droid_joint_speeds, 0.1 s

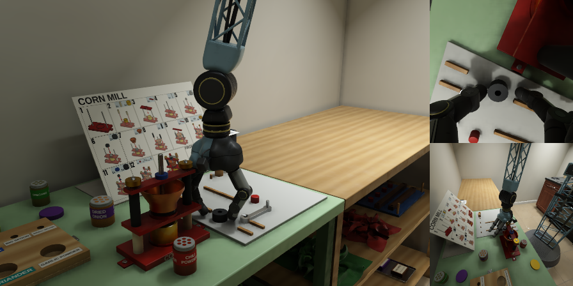R joints 28 67 9 102 -35 14 9, 629 -211 35, 0 0 -100, 100 1 0, 47, tips 0 -37 176, 30 124 157, 0 34 178, -30 123 158. Torso joints 811. Camera 320 546 431, 37 -89 -28, -92 -38 -1

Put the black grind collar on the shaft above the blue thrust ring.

[0.01, 0.02, 0.00, -0.02, 0.00, 0.01, -0.01, 0.69, 0.000, 0.000, 0.000, 0.000, 0.000, 0.000, 0.000, 0.000, 0.000, 0.000, 0.000, 0.000, -0.001]
